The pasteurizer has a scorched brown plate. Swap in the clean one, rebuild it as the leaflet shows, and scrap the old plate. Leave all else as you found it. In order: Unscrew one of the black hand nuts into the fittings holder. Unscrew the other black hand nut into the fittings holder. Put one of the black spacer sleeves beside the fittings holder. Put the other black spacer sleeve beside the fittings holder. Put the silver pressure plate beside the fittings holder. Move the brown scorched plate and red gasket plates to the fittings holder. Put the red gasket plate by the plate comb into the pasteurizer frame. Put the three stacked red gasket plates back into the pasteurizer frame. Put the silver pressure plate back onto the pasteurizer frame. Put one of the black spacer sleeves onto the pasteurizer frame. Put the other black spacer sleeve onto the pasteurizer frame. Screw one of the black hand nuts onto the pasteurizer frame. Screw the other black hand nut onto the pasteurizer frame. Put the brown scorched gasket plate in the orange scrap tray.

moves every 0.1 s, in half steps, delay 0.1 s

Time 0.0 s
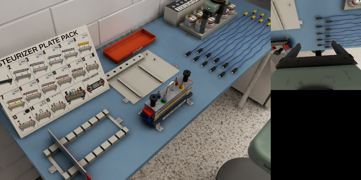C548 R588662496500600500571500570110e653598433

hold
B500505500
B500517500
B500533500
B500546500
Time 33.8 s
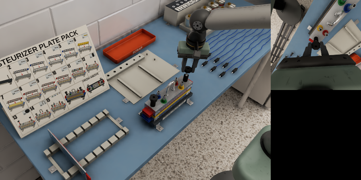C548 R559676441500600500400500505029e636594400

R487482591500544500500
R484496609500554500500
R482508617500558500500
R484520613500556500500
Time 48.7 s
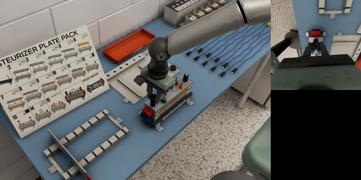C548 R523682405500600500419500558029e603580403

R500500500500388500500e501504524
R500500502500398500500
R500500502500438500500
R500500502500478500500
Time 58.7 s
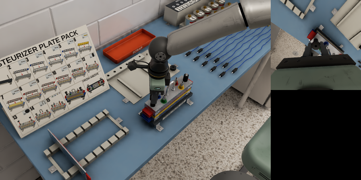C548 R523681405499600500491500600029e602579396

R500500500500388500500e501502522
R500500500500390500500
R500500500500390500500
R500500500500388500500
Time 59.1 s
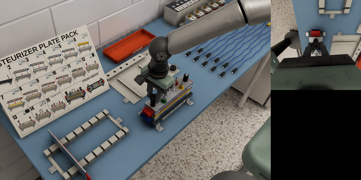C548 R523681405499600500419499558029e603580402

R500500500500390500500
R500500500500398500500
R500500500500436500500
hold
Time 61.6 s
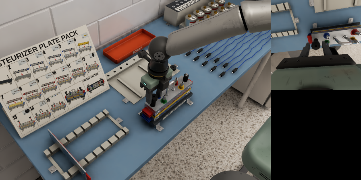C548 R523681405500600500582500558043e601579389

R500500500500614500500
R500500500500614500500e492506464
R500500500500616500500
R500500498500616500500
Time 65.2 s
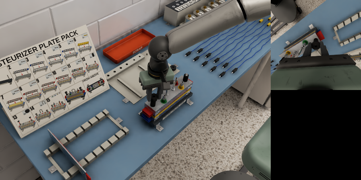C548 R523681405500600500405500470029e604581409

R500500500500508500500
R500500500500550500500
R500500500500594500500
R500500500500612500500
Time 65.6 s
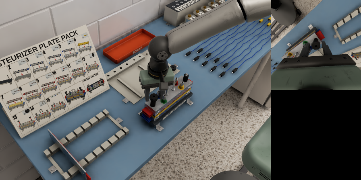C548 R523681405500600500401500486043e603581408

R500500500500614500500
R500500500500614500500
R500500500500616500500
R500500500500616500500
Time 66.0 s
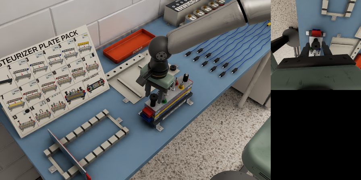C548 R523681405500600500426500567043e603580401

R500500500500616500500
R500500500500616500500
R500500500500616500500
R500500500500614500500
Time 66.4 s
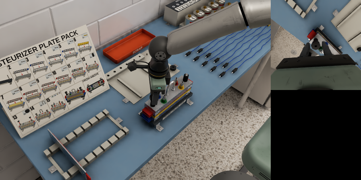C548 R523681405500600500506500600043e602579395

R500500500500614500500
R500500500500616500500
R500500500500616500500
R500500500500616500500
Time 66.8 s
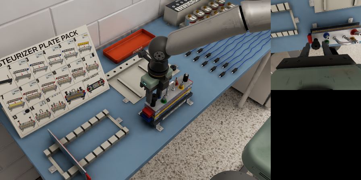C548 R523681405500600500581500558043e601579389

R500500500500616500500
R500500500500614500500
R500500500500614500500e494508464
R500500500500616500500
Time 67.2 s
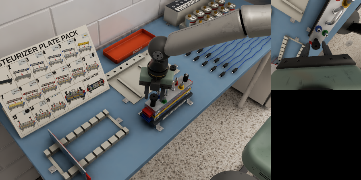C548 R523681405500600500596500473043e600580383

R500500498500612500500
R502500500500592500500
R502502500500568500460
R500500500500538500460
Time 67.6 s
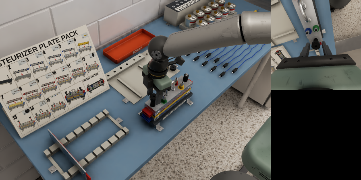C548 R523681405500600500546500411043e598581376

R498500500500504500462
R500498500500452500500
R500498500500408500500
R500496500500390500500
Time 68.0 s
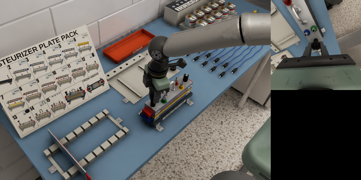C548 R523681405500600500545500411029e598581376

R500494500500386500500
R500494500500386500500
R500492498500386500500
R500492498500388500500
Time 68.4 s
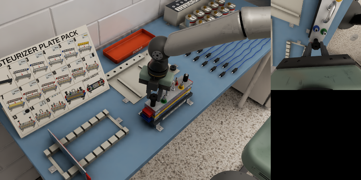C548 R523681405500600500597500477029e600580383

R500492498500388500500
R500492498500386500500
R502492500500386500500
R502492500500386500500
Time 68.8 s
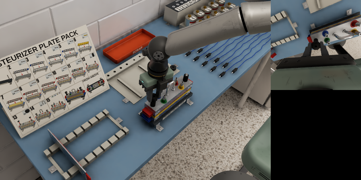C548 R523681405500600501580500559029e601579389

R502492500500386500500
R502492500500388500500
R502492500500388500500
R502492500500386500500
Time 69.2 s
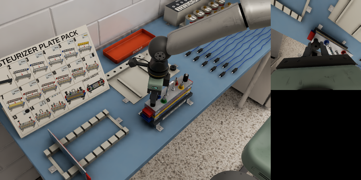C548 R523681405500600500506500600029e602579395

R502492500500388500500
R502492500500386500500
R502492500500386500500
R502492502500388500500
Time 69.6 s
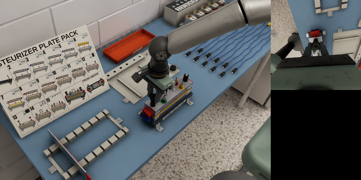C548 R523681405499600500427500568029e603580401

R502492502500396500500
R500492500500436500500
R500502500500478498500
hold
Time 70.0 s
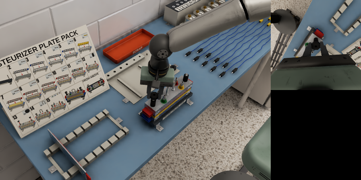C548 R523679405499600500400499504029e604580406

hold
hold
hold
R500480502
R503460510500502500500
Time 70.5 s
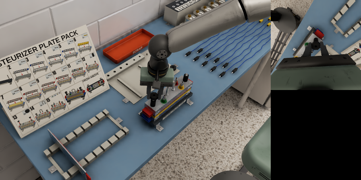C548 R523680405500600500400500503029e604581407

R510460546500512500500
R517472585500522500500e523488513
R524486613500528500500
R527496623500530500500
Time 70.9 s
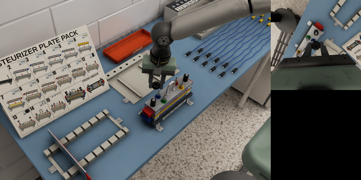C548 R525672415500600500401500512029e608578408

R527500629500530500500
R525500629500532500500
R527500627500532500500
R527502629502532500500
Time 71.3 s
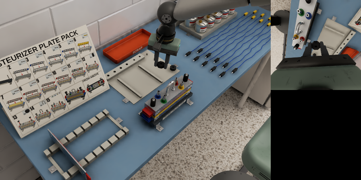C548 R531671443500600499406500535029e611580416

R525508629502530500500
R525518627500530500500
R524538619500530500500
R522560607502526502500
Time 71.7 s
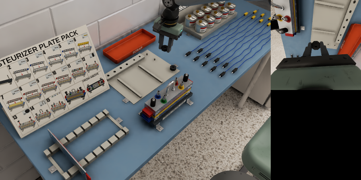C548 R538673472500600499417500556029e611586427

R519588587502522500500
R514606565500516500500
R506610540500510500500
R505604520
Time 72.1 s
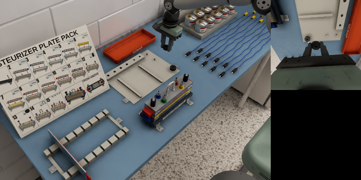C548 R542692492500600499428501570029e607598440

R502580506502502502500
R500552502
R500524500
hold
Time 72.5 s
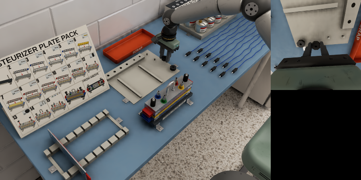C548 R543710494499600500430500571029e604606444

hold
hold
hold
R500508498
R500516500
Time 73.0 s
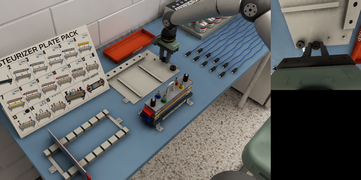C548 R543711494499600500430500571029e603606445

R500520500
R500518500
R500510500
R500502500500500500515
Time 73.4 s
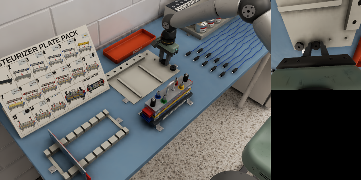C548 R543715494499600500430500571029e603608445

hold
hold
hold
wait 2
R500478500
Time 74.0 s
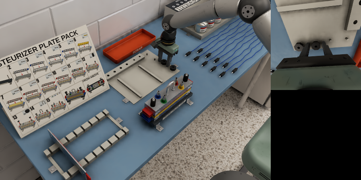C548 R543715494499600500430500571044e602608445

R500454500
R500422498
R498398492500500500490
R494384472
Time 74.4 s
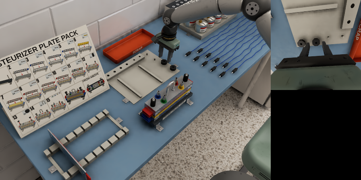C548 R543705494499600500430499571044e605603443

R489384451
R484400425
R481422405
R476450387
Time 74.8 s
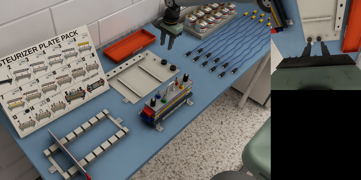C548 R541680484499600500430499571034e609590433

R473472377
R473488371
R473498371
R473500371
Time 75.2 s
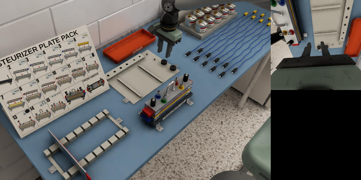C548 R534673457499600500430499571034e611581419

R473500371
R473500371
R473500371
R476502381
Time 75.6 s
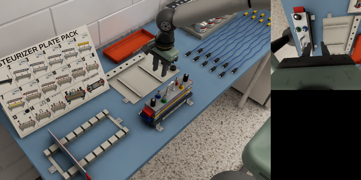C548 R528673428499600500430499571034e609578408

R478506395
R486520433
R494530470
R498522492
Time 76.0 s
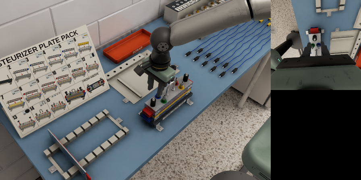C548 R523675406499600500430499571034e606578401

hold
hold
hold
hold
hold
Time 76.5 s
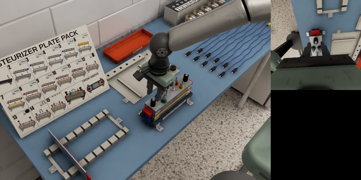C548 R523678405499600500430499571034e604579401

hold
R500512502500500498500
R500526502
R500536500e486510497
R502534498
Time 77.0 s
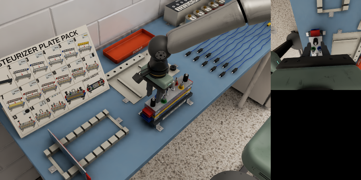C548 R523681405500600500430500571034e603580401

R500528500
R500520502
R500510500
hold
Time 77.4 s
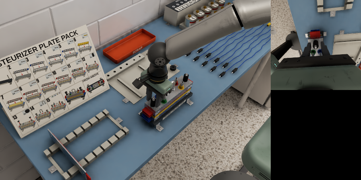C548 R523687405500600500430500571034e600582401

hold
R500500500500500500466
hold
hold
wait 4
